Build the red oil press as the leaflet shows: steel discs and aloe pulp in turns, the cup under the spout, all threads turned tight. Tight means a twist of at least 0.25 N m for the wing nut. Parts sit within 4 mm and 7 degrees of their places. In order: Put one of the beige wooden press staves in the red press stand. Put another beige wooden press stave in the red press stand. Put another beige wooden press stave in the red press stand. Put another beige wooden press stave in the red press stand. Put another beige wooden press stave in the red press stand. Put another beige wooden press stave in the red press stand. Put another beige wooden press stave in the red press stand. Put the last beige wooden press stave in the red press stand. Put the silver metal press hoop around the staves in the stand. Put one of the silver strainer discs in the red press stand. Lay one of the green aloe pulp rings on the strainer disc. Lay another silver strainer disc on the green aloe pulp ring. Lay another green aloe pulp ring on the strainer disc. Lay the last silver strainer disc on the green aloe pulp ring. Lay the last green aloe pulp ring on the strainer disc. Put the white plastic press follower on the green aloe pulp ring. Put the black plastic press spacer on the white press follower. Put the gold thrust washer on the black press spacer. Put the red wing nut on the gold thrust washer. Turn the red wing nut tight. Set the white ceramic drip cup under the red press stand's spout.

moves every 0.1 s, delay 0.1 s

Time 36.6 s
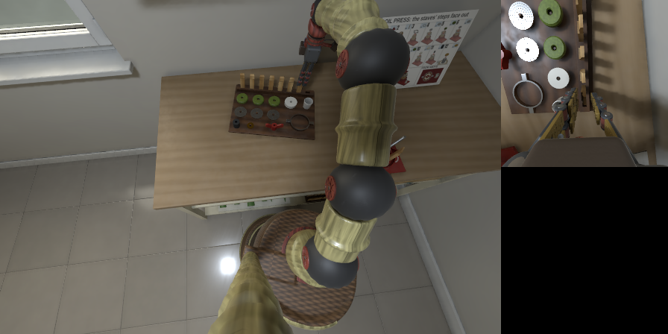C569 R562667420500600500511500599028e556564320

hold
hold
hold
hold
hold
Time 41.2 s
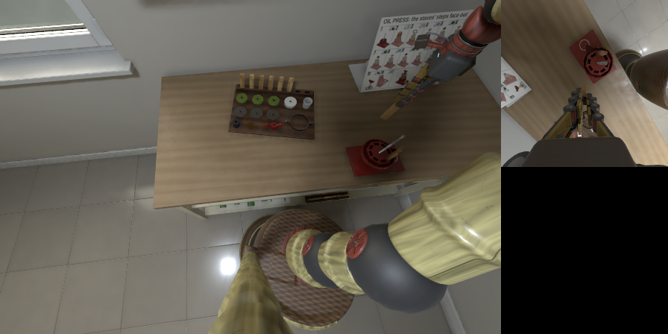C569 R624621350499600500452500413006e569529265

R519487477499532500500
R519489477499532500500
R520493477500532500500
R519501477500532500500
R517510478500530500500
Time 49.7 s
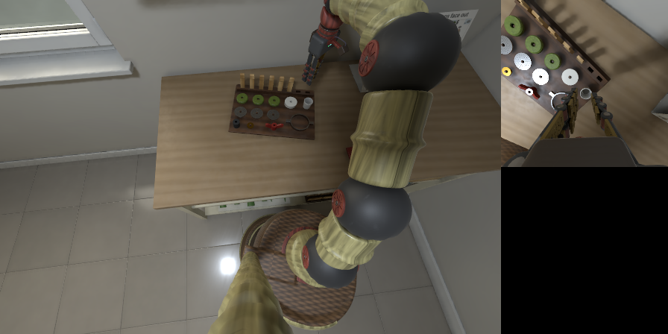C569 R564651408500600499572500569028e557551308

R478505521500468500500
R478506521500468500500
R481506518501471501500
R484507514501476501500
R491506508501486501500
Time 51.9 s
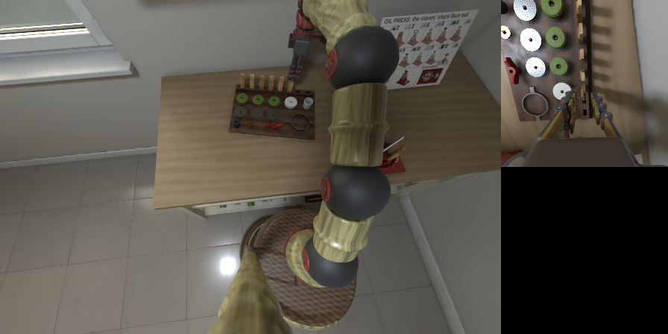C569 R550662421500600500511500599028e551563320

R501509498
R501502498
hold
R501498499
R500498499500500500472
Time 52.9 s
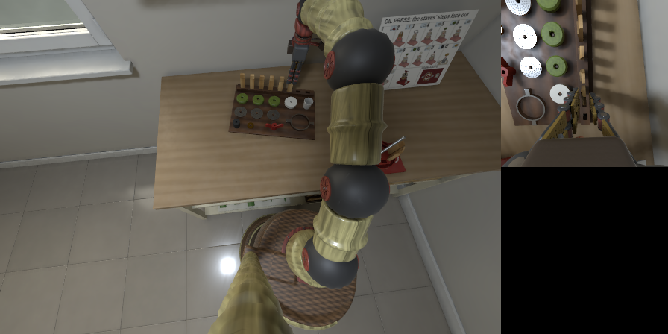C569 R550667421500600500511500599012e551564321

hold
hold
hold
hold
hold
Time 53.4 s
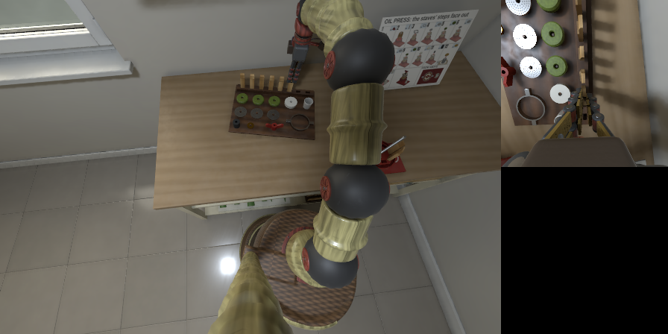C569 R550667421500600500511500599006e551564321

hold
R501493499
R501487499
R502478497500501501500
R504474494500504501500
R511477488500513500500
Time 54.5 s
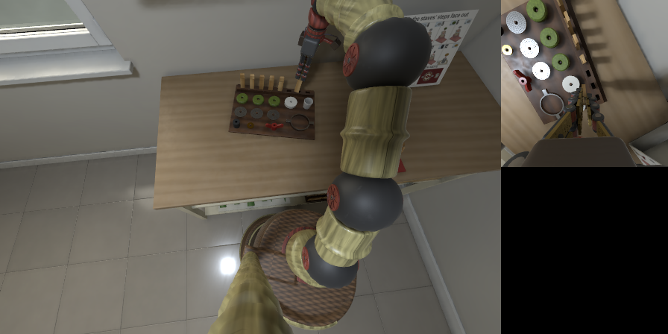C569 R559654412500600500549500587006e555554311

R525490471499533500500
R526489472500533500500
R526490472500533500500
R527491472499533500500
R528491473499533500500
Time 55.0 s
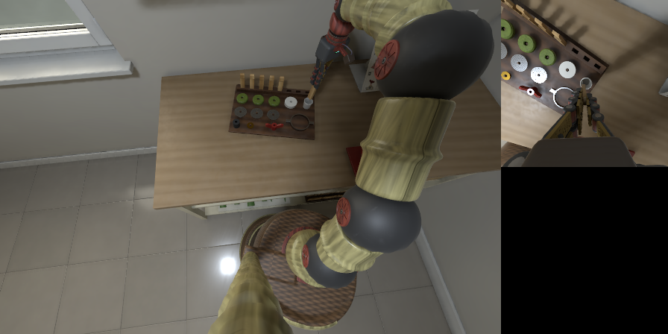C569 R572650398499600500589500545006e560545299

R528491473499533499500
R528493472499534499500
R528493472499534500500
R528493473500533500500
R529494473500533500500
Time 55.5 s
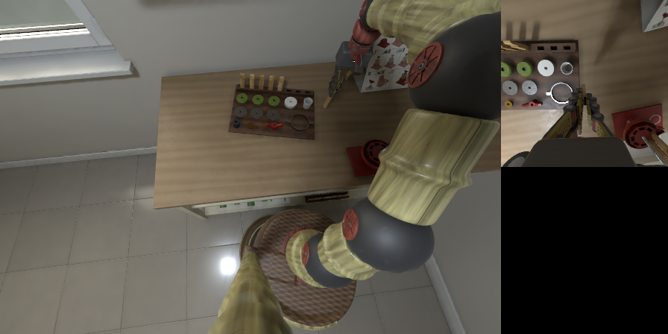C569 R587647383500600500598500480006e565538287

R529495473499533500500
R529494473499533500500
R529494473499533499500
R529495473500533499500
R529495473500533500500
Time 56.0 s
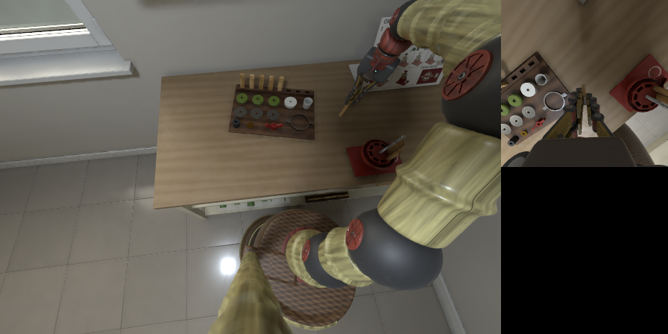C569 R601645370500600500570500429006e568535278

R529495473500533500500
R529495474499533500500
R529495474499533500500
R528495473499533500500
R528495473499533499500
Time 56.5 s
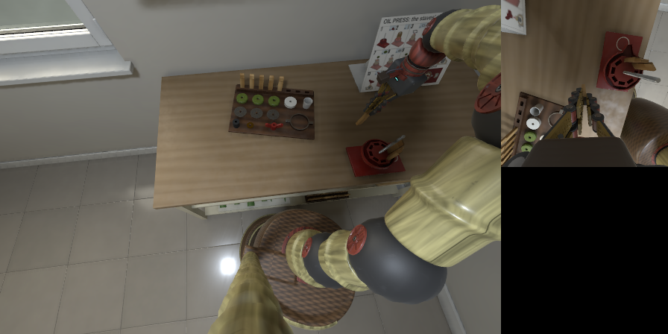C569 R615643358499600500524500403006e571533273

R528495473499533499500
R529495473500533499500
R529495474500533499500
R527496474500532499500
R522502478499527500500
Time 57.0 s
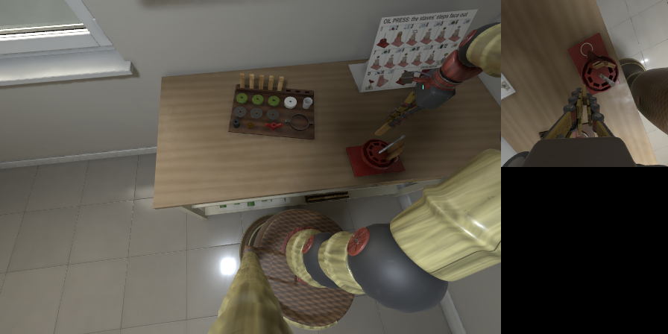C569 R631641344500600500459500409006e574532266

R516509484499520500500
R508513492499511499500
R502512497500504499500
R499506499
hold
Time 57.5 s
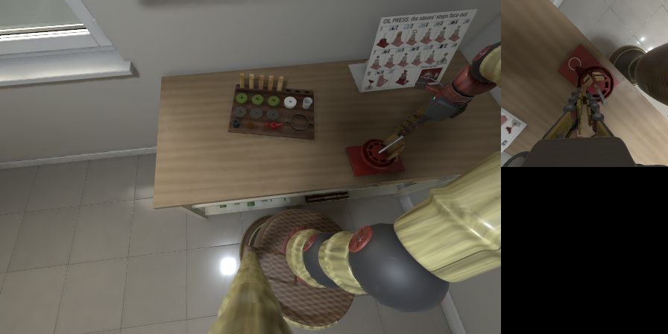C569 R637646338500600499438499421006e576533266

hold
hold
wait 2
R498498499
R497498500
hold
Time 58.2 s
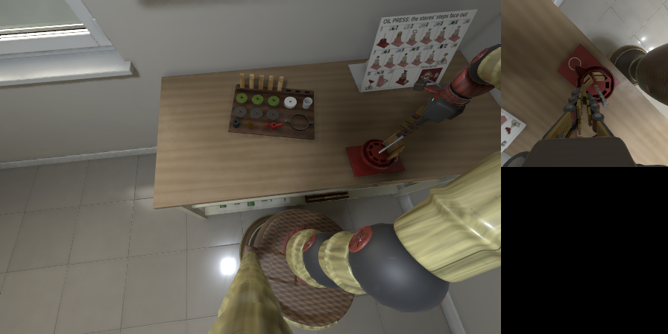C569 R637647338500600499438499421006e576533266

hold
hold
R501502497
R501505497
R501507497
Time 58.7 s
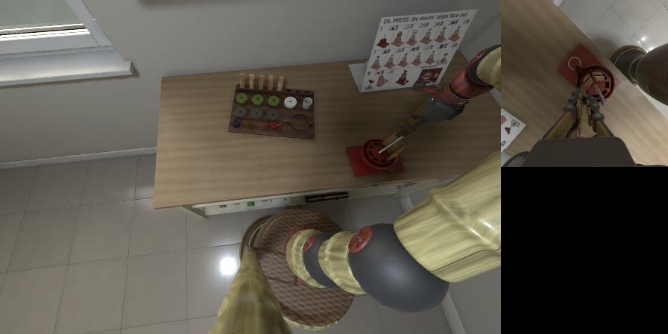C569 R637648338500600499438499421006e576533267

R500508498
R499509499
R499509499
R499508499
R499507499
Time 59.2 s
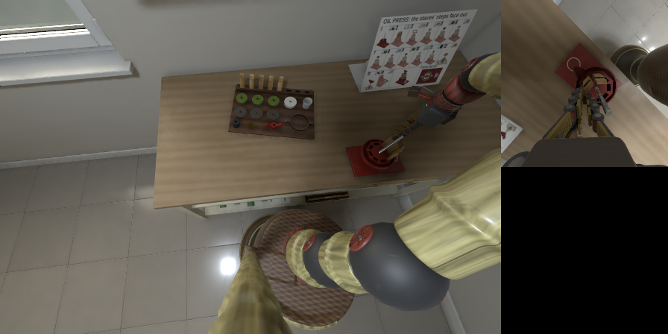C569 R637653338500600499438499421006e578534268

hold
hold
R499503499500500500510
R499503499500500500509
hold
hold
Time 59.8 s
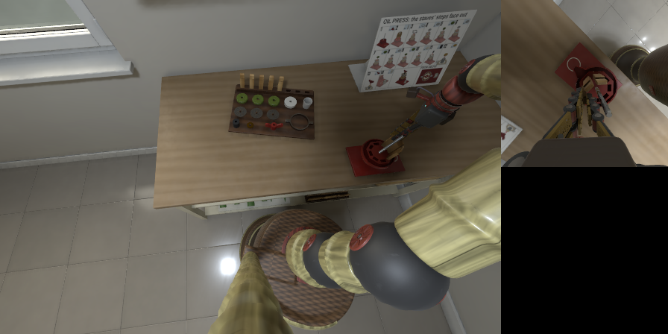C569 R638653338500600499438500421006e578534269

hold
hold
hold
hold
hold
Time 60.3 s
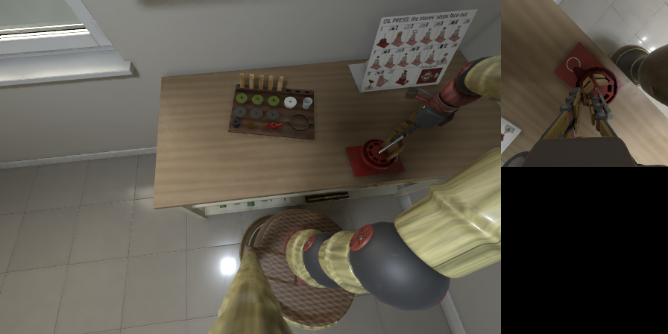C569 R637654338500600499438500421015e578535268

R500494500
R500487500
R499475499
R498464500
R496455503500497500500
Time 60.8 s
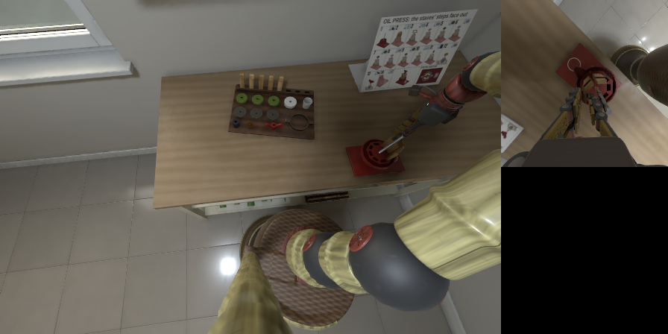C569 R637650338500600499438499421015e577534267

R492453507500492500513
R484461514500483500500
R476474519500476501500
R471489523499471501500
R469498525500468500500
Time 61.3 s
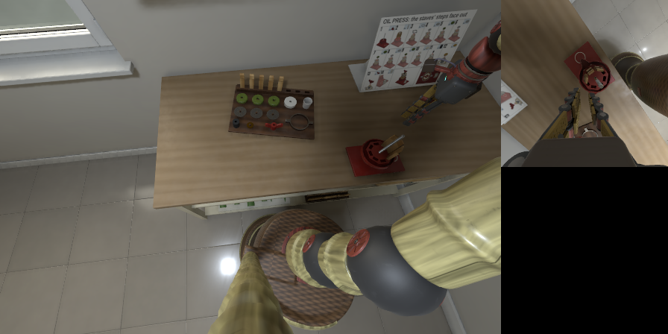C569 R632630343500600500457500410021e572530264

R469505526500467500500
R469506525500467500500
R469508525500468501500
R469507525501468501500
R469508525501468501500
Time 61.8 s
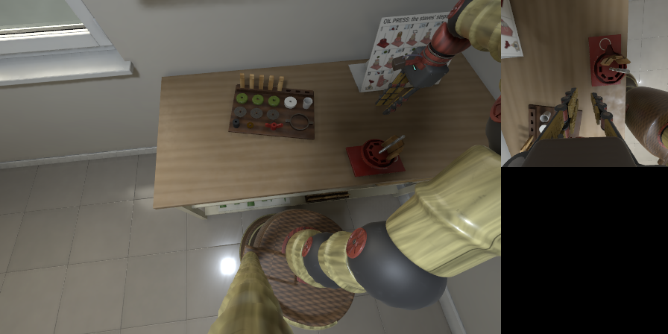C569 R615633358500600499519499402028e569532271

R469508524501467501500
R469508525501467501500
R470508525501468500500
R470508525501468500500
R469507524500468501500
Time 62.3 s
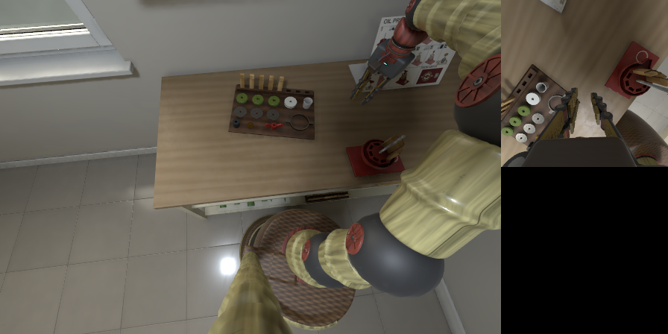C569 R599638371501600499570499429028e566535279

R469507525500467501500
R470507525501467500500
R470508525501468500500
R470508524501468501500
R470507525501467501500
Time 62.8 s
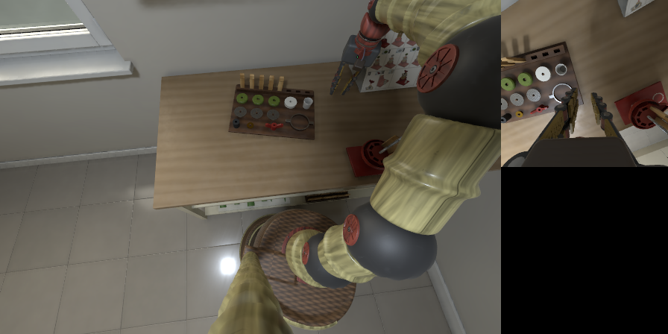C569 R583642385501600499598499479028e562539290

R470507525501467501500
R470507524501468500500
R471508524501468500500
R471508525501467501500
R471508525500467501500
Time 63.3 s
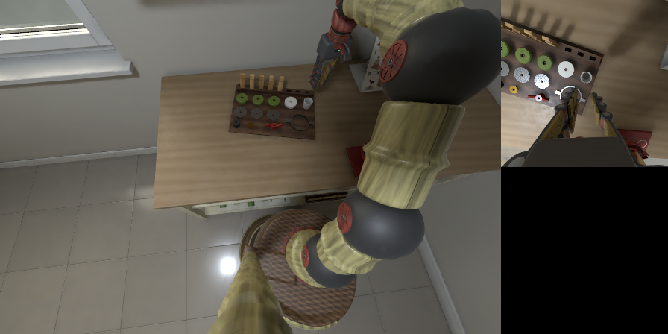C569 R567647398501600499593500537028e557545301

R471507525501468501500
R470507524501468500500
R470507524501468500500
R470508524501467500500
R470508524501467501500
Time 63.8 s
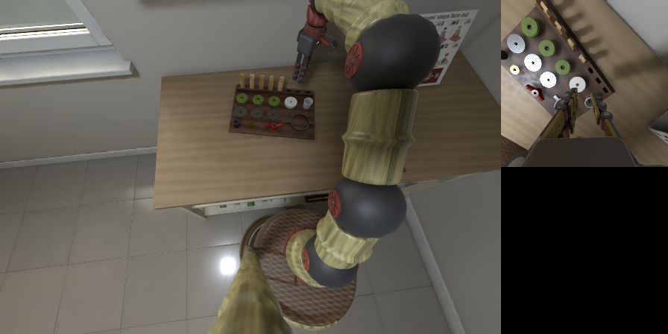C569 R553651410500600499561500579028e552552310

R472507523501469501500
R476506520501474501500
R482507515501479500500
R489508508501487500500
R496507503
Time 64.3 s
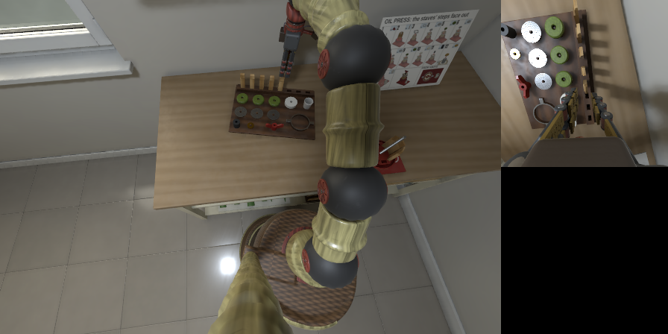C569 R540656421500600499515501599028e547562319

R500504499501499501500
hold
hold
R501498499500500500500
hold
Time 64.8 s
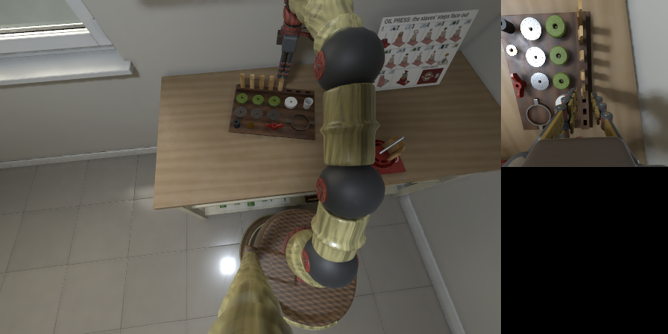C569 R539658423500600500510500599028e546563321

hold
R501501498
R501506498
R501513498
R501518498
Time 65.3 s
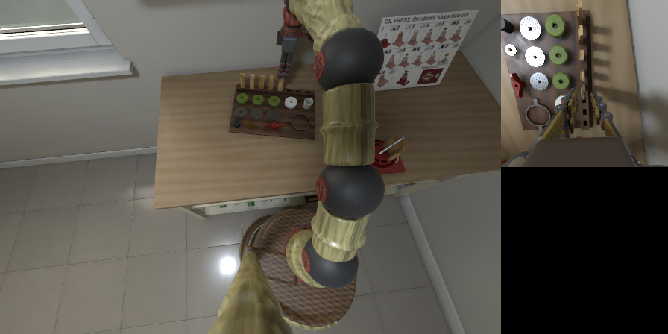C569 R539660423500600500510500599028e546564321

R501516498
R501510498
R501503499
hold
hold
